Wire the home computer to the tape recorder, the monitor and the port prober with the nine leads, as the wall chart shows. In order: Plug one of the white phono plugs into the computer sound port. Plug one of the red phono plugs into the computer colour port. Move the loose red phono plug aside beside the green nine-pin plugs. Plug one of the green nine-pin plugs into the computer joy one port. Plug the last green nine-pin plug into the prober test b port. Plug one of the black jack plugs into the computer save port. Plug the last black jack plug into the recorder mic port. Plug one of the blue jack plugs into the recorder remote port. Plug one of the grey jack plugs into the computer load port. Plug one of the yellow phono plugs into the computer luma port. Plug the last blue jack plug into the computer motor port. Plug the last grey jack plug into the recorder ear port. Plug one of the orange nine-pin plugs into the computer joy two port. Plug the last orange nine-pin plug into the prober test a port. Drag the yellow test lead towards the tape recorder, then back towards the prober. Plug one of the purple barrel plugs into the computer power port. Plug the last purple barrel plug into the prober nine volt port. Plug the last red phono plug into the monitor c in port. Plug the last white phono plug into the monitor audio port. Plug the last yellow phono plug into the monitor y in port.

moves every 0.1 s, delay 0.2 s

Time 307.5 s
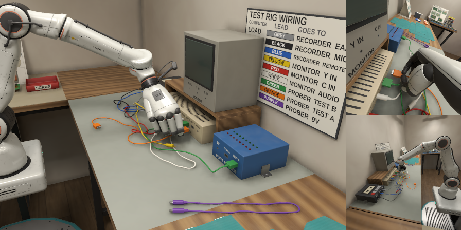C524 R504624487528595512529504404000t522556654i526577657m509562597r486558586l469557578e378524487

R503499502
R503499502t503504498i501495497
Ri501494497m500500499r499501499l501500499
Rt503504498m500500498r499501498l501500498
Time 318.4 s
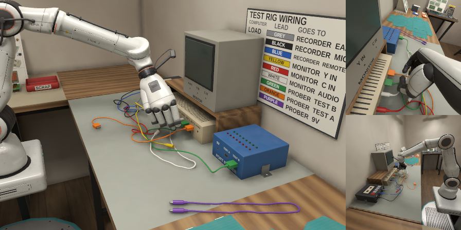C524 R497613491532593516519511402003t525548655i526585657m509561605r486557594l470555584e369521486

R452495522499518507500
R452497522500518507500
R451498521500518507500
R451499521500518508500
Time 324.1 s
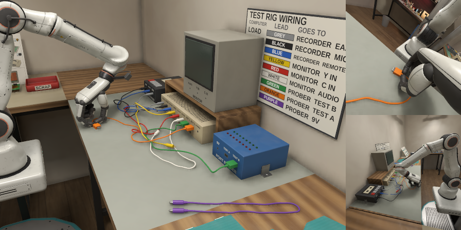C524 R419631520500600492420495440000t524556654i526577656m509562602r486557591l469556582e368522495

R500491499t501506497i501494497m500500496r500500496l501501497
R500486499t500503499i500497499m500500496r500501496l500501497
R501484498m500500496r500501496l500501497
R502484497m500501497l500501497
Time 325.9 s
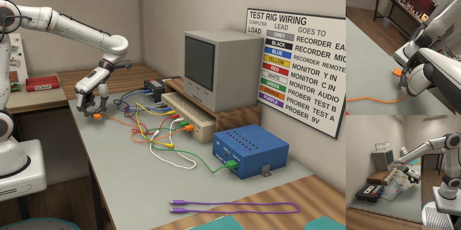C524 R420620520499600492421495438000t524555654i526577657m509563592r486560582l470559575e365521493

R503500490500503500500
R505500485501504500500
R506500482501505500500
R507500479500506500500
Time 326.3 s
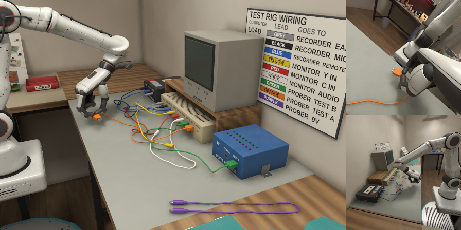C524 R421620517499600493419495441000t524555654i526577657m509563592r486560582l470559575e365521492

R509500476499507500500
R511500473499507500500
R512500470500506500500
R513500468500506500500m500500501l500499501
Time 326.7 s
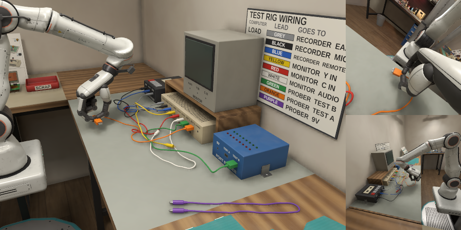C524 R425621507498600493414495450000t524555654i526577657m509563592r486560582l470559575e366521490

R513500467499505499500m500500502r499500501
R515500465r499499502l500499502
R516499463m500500502r500499502
R517499463m500500502r500499502l501500502
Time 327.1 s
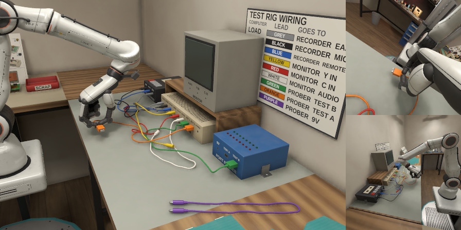C524 R431621493498600493411495456000t524555654i526577657m509562594r486559584l469558576e368521487

R518499462499499500500m500500503
R519500461r500500501l501500501
R520500461499498500500r500500501
R520500461
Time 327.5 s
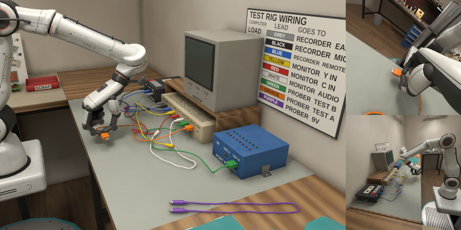C524 R439621476498600494411495455000t524555654i526577657m509562597r486559586l470557578e372522484

R521499460499498499500
R522499459499496499500
R523499459499494499500
R525499459499491499500
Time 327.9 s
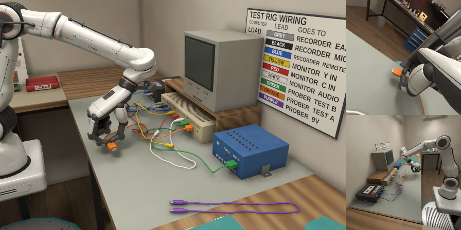C524 R447621461498600494412495453000t524555654i526577657m509562597r486559586l470557578e377524481

R526499459499487499500
R526499460498484499500
R525498463498483499500
R525498467499482499500
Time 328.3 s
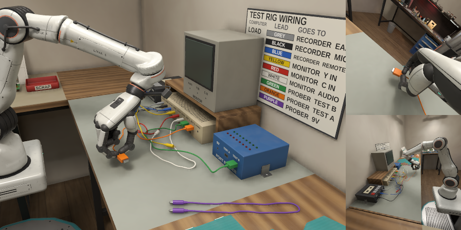C524 R459621441499600494422495438000t524555654i526577657m509562597r486559586l470557578e384527477

R524498472499482499500
R523498475499482499500
R523497478499481498500
R522497480499481498500
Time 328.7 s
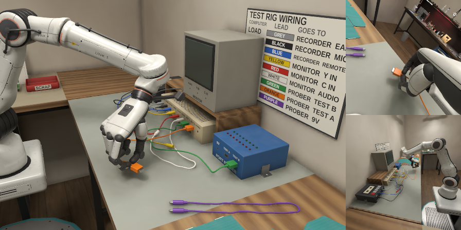C524 R470621428500600494441495420000t524555654i526577657m509562597r486559586l470557578e387528474

R522498482499480499500
R522498485499480499500
R521498489499480498500
R520497493499480498500
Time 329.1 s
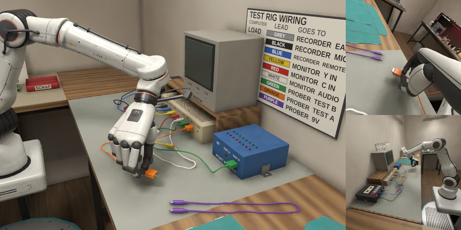C524 R479620419502600494466495406000t524555654i526577657m509562597r486559586l470557578e387528472

R518497496499481498500
R517497501500482499500
R516497505500482499500
R517497507499482498500
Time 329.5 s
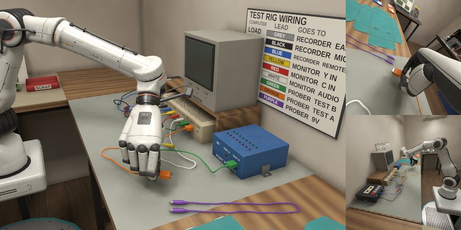C524 R488620416504600495493495400000t524555654i526577657m509562597r486559586l470557578e385527472

R516496508500483498500
R517496509500484499500
R518495509500484499500
R519496510500483499500
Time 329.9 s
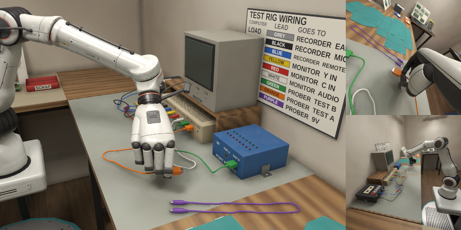C524 R495619419506600496518495402000t524555654i526577657m509562597r486559586l470557578e383526472

R520495510500485498500
R521493514501491497500
R523492518502496495500
R526497522503499492500
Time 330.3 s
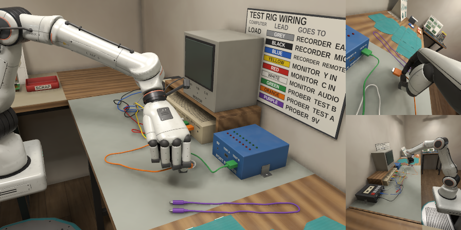C524 R504617423507600498537495407000t524555654i526577657m509562597r486559586l470557578e384527472

R528506524504500490500
R527512522504500490500
R523514516503500491500
R519513511502500494500
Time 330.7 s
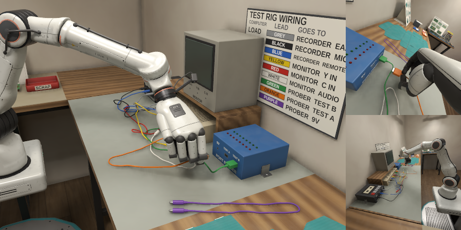C524 R517619433519598502537495407000t524555654i526577657m509562597r486559586l470557578e389529473

R516509509
R512505507500500498500
R509504505
R504502503m500500499r500500499l500500499
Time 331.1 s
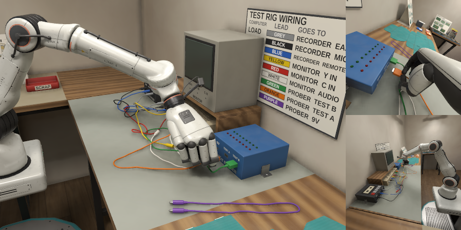C524 R525623437524597504537494407000t524555654i526577657m509562597r486559586l470557578e394532474

R501499501m500500497r500501497l500500498
Rm500501497l500501498
Rm500501497r500501498l501501498
hold
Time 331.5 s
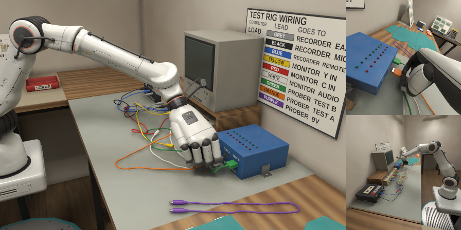C524 R526624437525597504537494407000t524555654i526577657m509562595r486559584l469557577e395533474

hold
hold
hold
R498498501
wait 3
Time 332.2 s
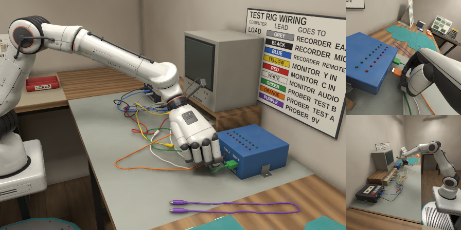C524 R526624438525597504537494407000t524555654i526577657m509563593r486560583l470558575e395533474

R501499500500498500500
R503499500500497500500
R504498500500497500500
R503498501500497500500
R502499501
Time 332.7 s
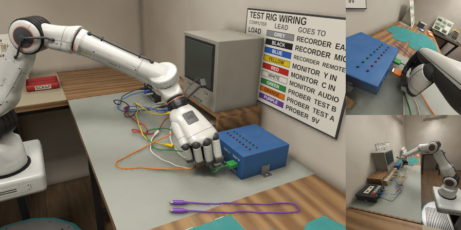C524 R527624438525597504539494408000t524555654i526577657m509563593r486560583l470558575e395533474

R501499501
R501499501
R501498501500499499500
hold
